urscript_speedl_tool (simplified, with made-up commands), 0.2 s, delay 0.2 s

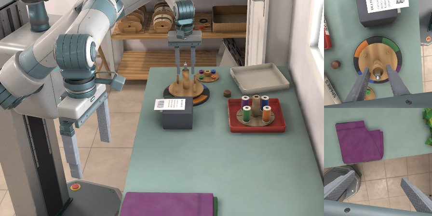R -196 666 873, 0 100 0, -36 0 -93, 128. L 48 917 1732, 0 100 0, -100 0 8, 46. Base. Camera 1031, -3 53 85, 100 5 0

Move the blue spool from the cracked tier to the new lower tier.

right: speedl(in_tool([0.000, 0.000, 0.000, 0.00, 0.00, 0.00]), a=5)
right: rq_move(0)
left: speedl(in_tool([0.037, -0.089, -0.091, 0.01, 0.02, 0.09]), a=5)
left: rq_move(163)
set_base([0.000, 0.000, 0.00])
